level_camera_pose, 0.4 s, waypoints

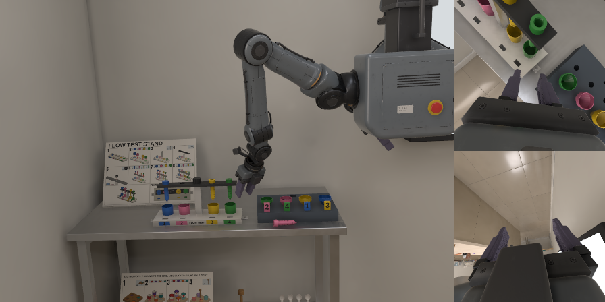R 607 351 1666, 57 81 -10, 16 0 99, 94. L 37 480 1551, -28 86 42, 83 0 55, 37. Camera 606, -1 20 98, 100 5 0
R652588667557581490516500599094 L509620638472586542583500555037

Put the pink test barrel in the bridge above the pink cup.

L516626633481597514559500581037
